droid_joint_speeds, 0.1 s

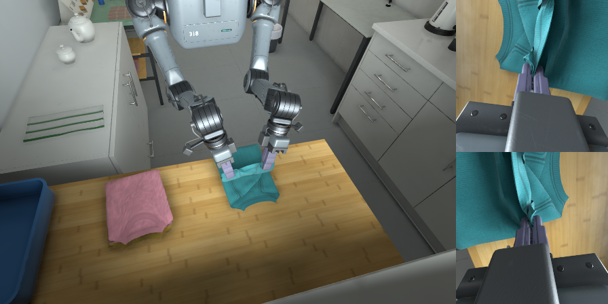R joints 38 -13 -5 82 14 -104 -93, 646 -85 958, 27 24 -93, 96 -1 27, 6. L joints 39 -17 -4 80 -3 -102 -78, 646 39 958, 27 -24 -93, -96 0 -28, 6. Torso joints 388. Base. Camera 1063 -230 1600, -60 20 -77, 28 96 3

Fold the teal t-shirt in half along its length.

[0.22, -0.01, 0.10, -0.42, -0.02, -0.01, 0.00, 0.93, 0.22, -0.03, 0.16, -0.41, 0.01, 0.02, -0.04, 0.94, 0.000, 0.000, 0.000, 0.00]
